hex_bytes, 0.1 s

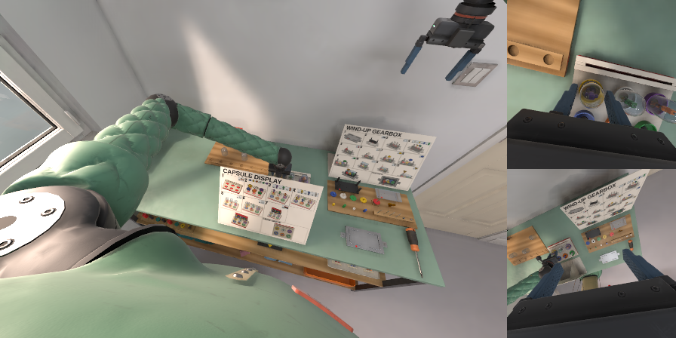R 528 243 557, 0 100 0, 93 0 -38, 110. L 135 782 562, 6 97 25, 98 0 -22, 51. Base. Head 22 52. Camera 837, 0 79 61, 100 0 0

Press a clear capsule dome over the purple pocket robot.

80080080080080080000080A80C7D2800800800899800800800800800
